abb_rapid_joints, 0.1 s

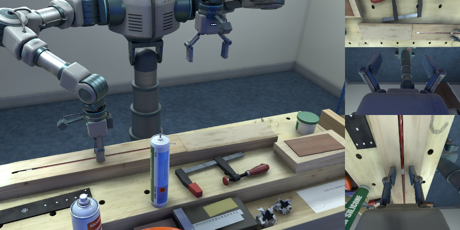R joints 100 49 -118 100 -86 68 -43, 489 -267 70, -1 1 -100, -100 -2 1, 32. L joints 110 22 -85 87 -74 103 -113, 489 63 342, 0 1 -100, 0 -100 -1, 96. Torso joints 403. Base. Camera 1361 -336 722, -81 28 -51, 31 95 3
T_ROB_R: MoveAbsJ [100.2,48.5,-117.8,99.5,-86.5,68.2,-42.7], vmax, fine, tool0;
T_ROB_R: g_MoveTo 32.0;
T_ROB_L: MoveAbsJ [109.5,22.2,-85.4,86.6,-73.5,102.5,-113.4], vmax, fine, tool0;
T_ROB_L: g_MoveTo 96.0;
Set_torso [403.2];
Set_base [0.0,0.0,0.0];

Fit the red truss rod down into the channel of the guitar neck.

T_ROB_R: MoveAbsJ [102.6,49.6,-116.6,100.9,-84.9,71.0,-42.7], vmax, fine, tool0;
T_ROB_R: g_MoveTo 71.9;
T_ROB_L: MoveAbsJ [109.6,22.3,-85.4,86.7,-73.5,102.6,-113.3], vmax, fine, tool0;
Set_base [0.1,-0.1,0.0];
